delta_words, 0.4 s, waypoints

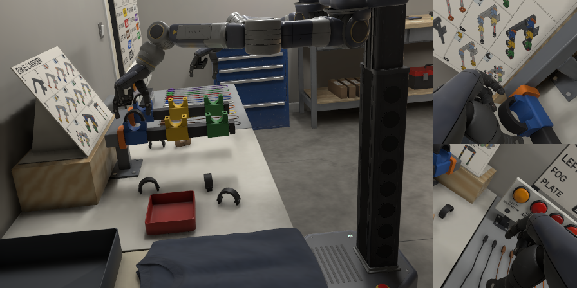R -81 340 1753, -19 98 -9, -98 -19 -6, 49, tips 15 3 124, 15 90 126, 6 44 74, -10 40 66, -21 40 59. L -273 339 1267, 3 97 -25, 100 -2 4, 50, tips 15 -2 124, 15 -91 125, 6 -44 73, -10 -40 62, -21 -39 58. Base. Camera 560, -3 34 94, 100 8 0

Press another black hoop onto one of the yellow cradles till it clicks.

R away 1 tipaway 0 open 1t500500500i500500500m500500499r500500500l500500500 L right 6 up 17 near 33 tipaway 9 ccw 2 tipleft 2 open 1t500500500i500500500m500500501r500500503l500500501 B500500500
